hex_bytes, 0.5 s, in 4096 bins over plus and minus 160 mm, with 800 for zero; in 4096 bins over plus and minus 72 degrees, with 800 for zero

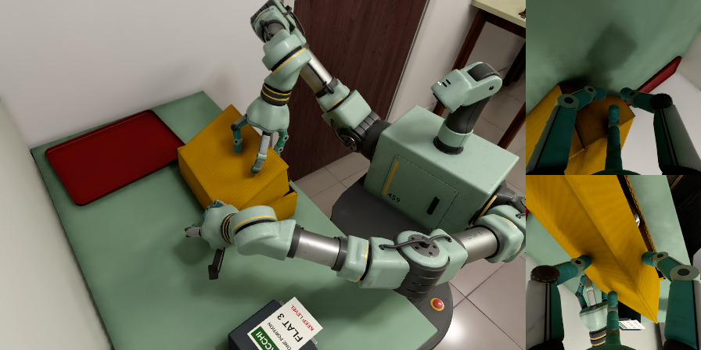R 9 614 639, -23 96 -15, 87 13 -48, 79, tips 0 -44 147, 46 26 146, -39 21 146. L -99 713 512, -47 70 54, -86 -22 -47, 24, tips 0 20 147, 18 -11 147, -17 -9 147. Base. Camera 768, 3 73 69, 100 -4 0

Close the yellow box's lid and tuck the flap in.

8B48708BA88071D80173B8007D980082C81C8017CD8227FD800800800800800800D088008008008008008008047F47F5800800800
